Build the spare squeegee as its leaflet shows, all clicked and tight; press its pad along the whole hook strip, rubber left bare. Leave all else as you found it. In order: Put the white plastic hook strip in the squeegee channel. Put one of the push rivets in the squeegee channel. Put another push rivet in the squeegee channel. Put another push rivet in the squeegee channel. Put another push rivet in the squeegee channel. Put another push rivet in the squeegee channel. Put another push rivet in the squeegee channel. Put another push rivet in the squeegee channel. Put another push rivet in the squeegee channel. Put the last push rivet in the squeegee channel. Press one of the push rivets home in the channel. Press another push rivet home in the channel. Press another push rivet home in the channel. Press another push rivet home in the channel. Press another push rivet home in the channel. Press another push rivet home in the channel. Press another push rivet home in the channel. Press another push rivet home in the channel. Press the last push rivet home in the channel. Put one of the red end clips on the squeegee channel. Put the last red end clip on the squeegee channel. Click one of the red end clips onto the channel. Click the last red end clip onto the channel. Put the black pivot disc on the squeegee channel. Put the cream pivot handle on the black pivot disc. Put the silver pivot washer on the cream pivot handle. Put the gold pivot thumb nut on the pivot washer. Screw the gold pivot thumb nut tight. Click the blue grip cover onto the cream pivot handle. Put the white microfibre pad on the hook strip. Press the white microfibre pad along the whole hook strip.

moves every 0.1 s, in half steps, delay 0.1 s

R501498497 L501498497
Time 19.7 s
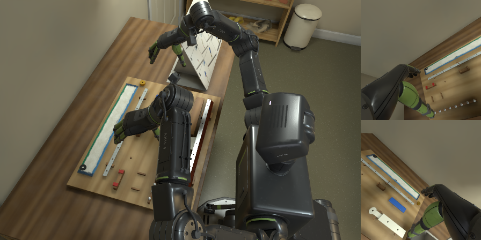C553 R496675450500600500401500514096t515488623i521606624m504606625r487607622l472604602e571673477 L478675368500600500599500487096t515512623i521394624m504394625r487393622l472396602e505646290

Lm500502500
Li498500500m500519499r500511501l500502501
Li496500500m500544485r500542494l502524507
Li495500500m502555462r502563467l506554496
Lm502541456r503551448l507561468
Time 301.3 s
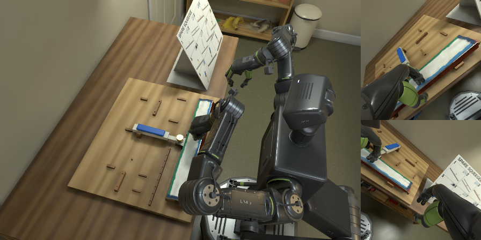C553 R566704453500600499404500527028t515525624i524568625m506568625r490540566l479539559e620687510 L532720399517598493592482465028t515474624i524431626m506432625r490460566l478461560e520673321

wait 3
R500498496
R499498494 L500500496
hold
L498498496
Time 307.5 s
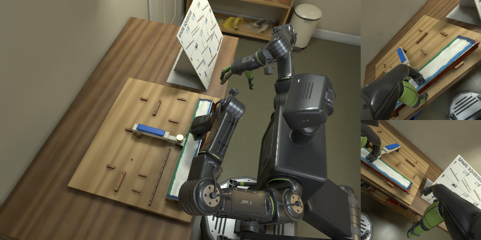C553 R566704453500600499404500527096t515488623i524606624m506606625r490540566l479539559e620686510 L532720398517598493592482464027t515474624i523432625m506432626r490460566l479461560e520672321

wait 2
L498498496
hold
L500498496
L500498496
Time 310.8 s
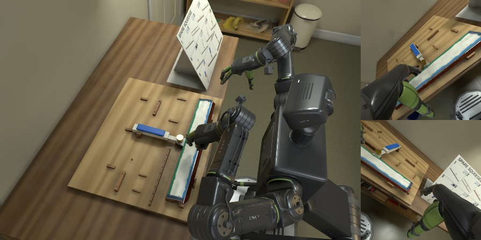C553 R566704453500600499404500527096t515488623i524606624m506606625r490540566l479539559e620686510 L532710380512599496593487467096t515512623i524395624m506394625r490460566l479461560e526672302

L502480396501494508500
L500480397501496506500
L500480402501496506500
L498482413501496508500
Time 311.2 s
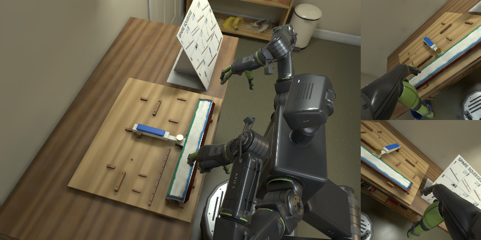C553 R566704453500600499404500527096t515488623i524606624m506606625r490540566l479539559e620686510 L532705357505600498595494470096t515512623i524394624m506394625r490460566l479461560e535680280

L499488435
L499492459499498503500
L498494481
hold
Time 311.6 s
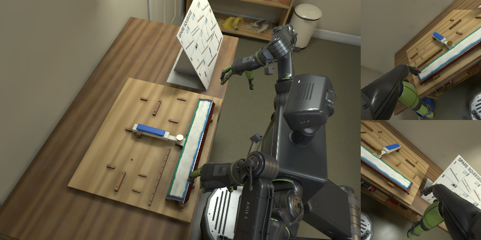C553 R566704453500600499404500527096t515488623i524606624m506606625r490540566l479539559e620686510 L532703343501600500596499472096t515512623i524394624m506394625r490460566l479461560e544688268

L498500501
hold
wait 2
L499500503
L497500503
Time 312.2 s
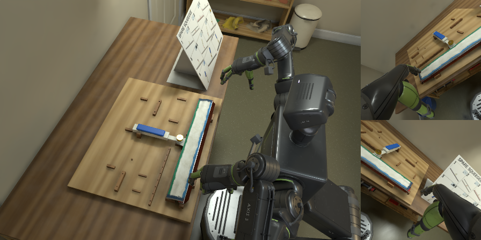C553 R566704453500600499404500527096t515488623i524606624m506606625r490540566l479539559e620686510 L532703342501600499596499473096t515512623i524394624m506394625r490460566l479461560e544688268

hold
hold
hold
hold
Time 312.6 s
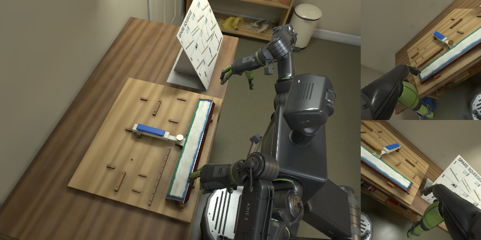C553 R566704453500600499404500527096t515488623i524606624m506606625r490540566l479539559e620686510 L532703342501600499596499472096t515512623i524394624m506394625r490460566l479461560e544688268

hold
hold
hold
hold
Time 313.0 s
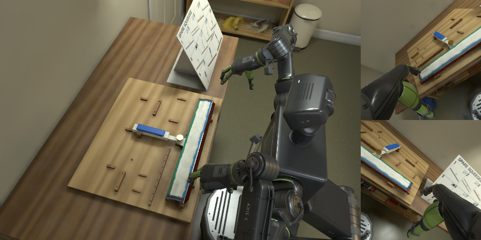C553 R566704453500600499404500527096t515488623i524606624m506606625r490540566l479539559e620686510 L532703342501600499596499472096t515512623i524394624m506394625r490460566l479461560e544688268

hold
